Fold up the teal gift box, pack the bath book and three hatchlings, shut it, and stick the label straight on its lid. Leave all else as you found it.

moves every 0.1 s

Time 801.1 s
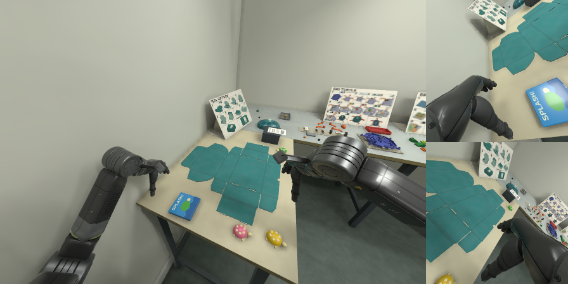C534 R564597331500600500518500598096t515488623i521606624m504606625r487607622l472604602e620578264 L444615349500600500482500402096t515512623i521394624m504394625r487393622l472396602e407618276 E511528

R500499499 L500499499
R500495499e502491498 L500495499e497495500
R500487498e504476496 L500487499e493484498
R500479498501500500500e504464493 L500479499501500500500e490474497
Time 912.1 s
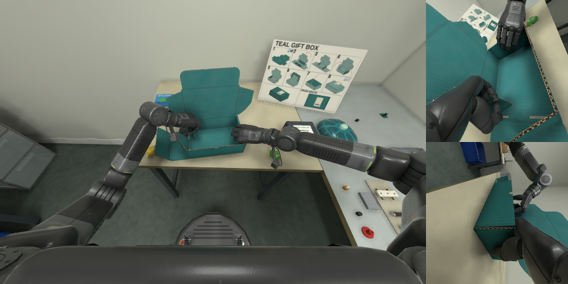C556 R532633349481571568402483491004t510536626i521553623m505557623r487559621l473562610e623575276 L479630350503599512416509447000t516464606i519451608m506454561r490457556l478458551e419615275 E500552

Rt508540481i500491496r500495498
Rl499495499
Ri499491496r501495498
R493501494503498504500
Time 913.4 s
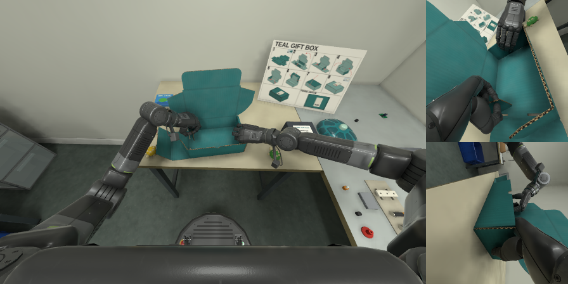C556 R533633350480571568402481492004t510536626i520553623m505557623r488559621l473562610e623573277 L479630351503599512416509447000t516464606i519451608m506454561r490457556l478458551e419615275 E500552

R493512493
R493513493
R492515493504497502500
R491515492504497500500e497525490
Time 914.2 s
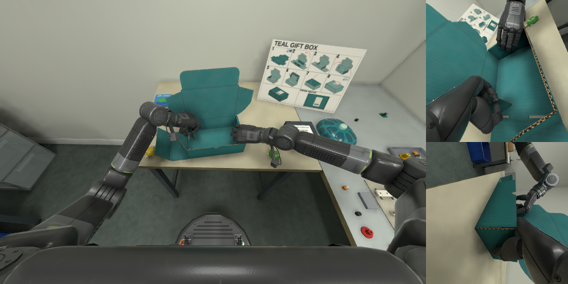C556 R531633349486572568401491490004t510537625i521554623m505557623r488558621l472560609e620580275 L478630351503599512416509446000t516464607i519451608m506455561r490457556l478458551e418615275 E500552

R493515494504498494500
Rr500496499
hold
hold
hold
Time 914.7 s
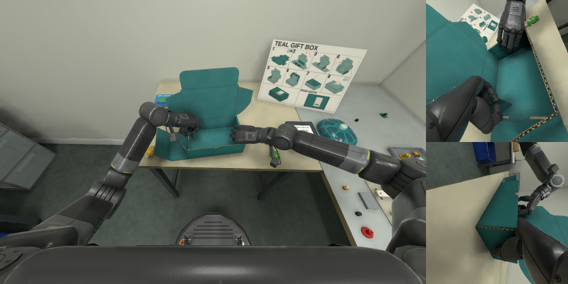C556 R531633349489572569401495490004t510537625i521554623m505557623r487557621l472559609e620581275 L478630351503599512416509446000t516464607i519451608m506455561r490457556l478458551e418615275 E500552

Rr501496499 L500501501t502490494i502508494m500500501
L500499501t499500500i500501500
R496514497503498500500 L499494501t500501500i500499500
L499489500t500502500i500498501
R497514498503498500500 L498483500t501502499i500498500
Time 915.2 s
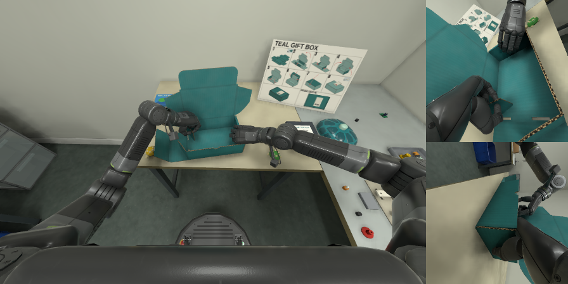C556 R531633349488572569401495488004t510537625i521555623m505557623r488558622l472559609e620581275 L478628350503599512416509446000t516466607i519449608m506455562r490457556l478458551e418614275 E500552

R498514498 L497479499t500503499i499497500
Rr500495498 L494475495499502499500t500508501i498488500m500501505r500502503l500500503
R500513499503499500500 L491473489499505497500t500512500i498484499m500500505r500502506l501502506
L485471481499510494500t500508501m500501508r500502506l500502503
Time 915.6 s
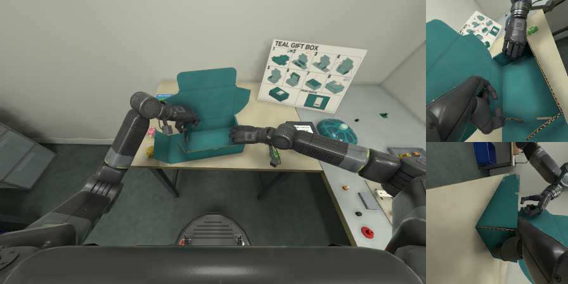C556 R530633349487572569401495487004t510538625i521555623m505557623r487558622l472559609e620580276 L476618348505599511415510449013t516475607i518438608m506455566r490459559l478459554e416612277 E500552

R501513500503499500500 L480470475498513492500t501501500m500501507r500500502l501502503
L477470472498515492500t501496500r500500502l501502503
R501513500503499501500 L478472474498515492500m500500503r500500502e484495493
L486482484498510495500l500500502
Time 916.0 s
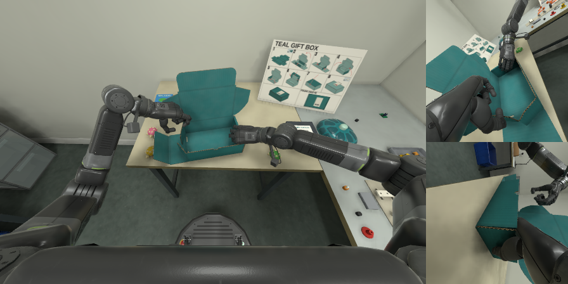C556 R530633349486571569401494485004t510538625i521555623m505557623r487558622l472559609e620579277 L468605337518598508408519466016t517475607i517432607m506456573r490460563l479461558e408609275 E500552

L495494494r500500502
Lm500500501r500500502
hold
hold
hold
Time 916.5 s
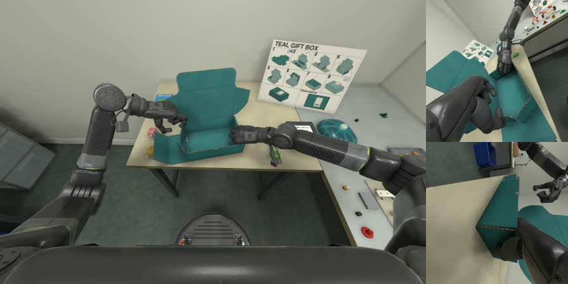C556 R530633349486571568401494485004t510538625i521555623m505557623r487558622l472559609e620579277 L467604335520598506407521469015t517474607i517432607m506456574r490460566l479461559e407609274 E500552

L501500502
L501501503
L501502504
hold
hold
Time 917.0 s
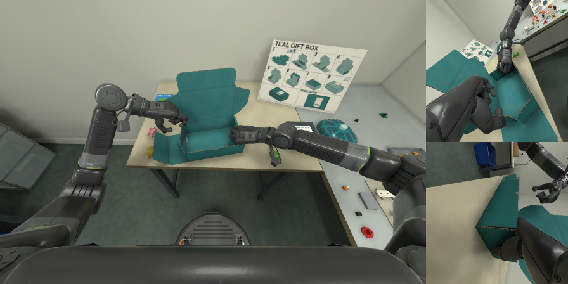C556 R530633349486571568401494485004t510538625i521555623m505557623r487558622l472559609e620579277 L467604335520598506407521469015t517474607i517432607m506456574r490460566l479461559e407609275 E500552

L500500501
hold
Li500500501
Lt501504506i499494509m499500507r500500503l500500501
Lt501517516i500481517m499495527r499501520l502504509
Lt500529516i501469514m498469545r497480547l500495534
Lt500530509i504474506m502447540r496449551l495465547
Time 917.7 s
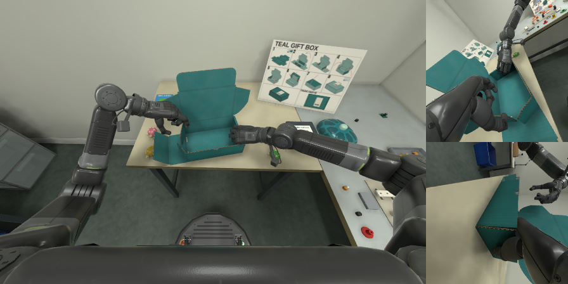C556 R530633349486571568401494485004t510538625i521555623m505557623r487558622l472559609e620579277 L467604335520598506407521469047t518491622i519406624m505452604r489459592l480465575e407609275 E500552

Lt498521501i502492501m501450522r498436530l490437531
Lt497510498i502497499m499473504l493447508
Lm498484500r501481498l499473495
Li500497499r500493499l501489495
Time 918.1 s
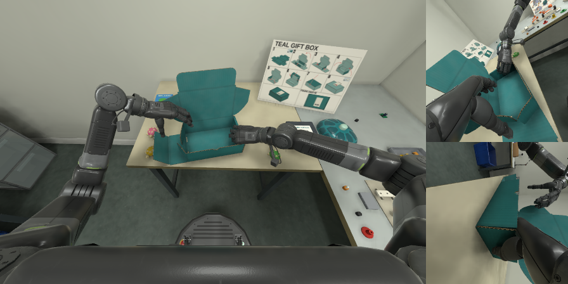C556 R530633349486571568401494485004t510538625i521555623m505557623r487558622l472559609e620579277 L467604335520598506407520469096t515512623i521396624m505400626r487396622l471402606e407609275 E500552

Ll500494497
hold
hold
L481505498t500493502i500508502m500503500r500504500l500503502
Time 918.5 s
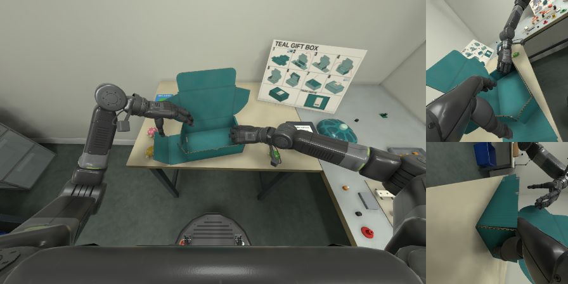C556 R530633349486571568401494485004t510538625i521555623m505557623r487558622l472559609e620579277 L467604335520598506407521469096t515512623i521394624m504394626r487393622l472396603e407609275 E500552

L462509496m500505500r500506500
L451512494500500499500l501503502
L454511495i500501500m500504499r500504500l501502501
L470508497500500500500t500497501m500499500
